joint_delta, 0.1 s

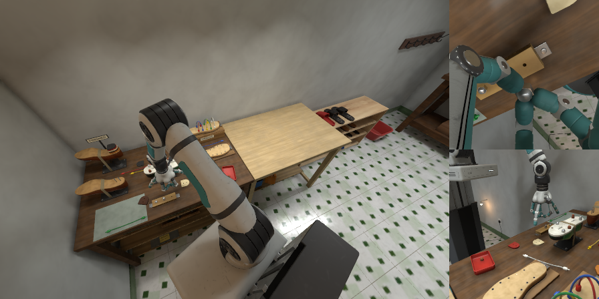R joints -3 49 102 0 28 -162, 583 33 113, 0 0 -100, -96 26 0, 13, tips 0 -15 132, 100 -33 138, 9 12 132, -8 11 132, -101 -33 138. Torso joints 834. Base. Camera 1 135 978, 49 -45 -75, -68 -74 0

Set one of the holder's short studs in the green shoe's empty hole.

R529479469498552588497t500502499i500500501m499499499r501499499l501501501 B500500500
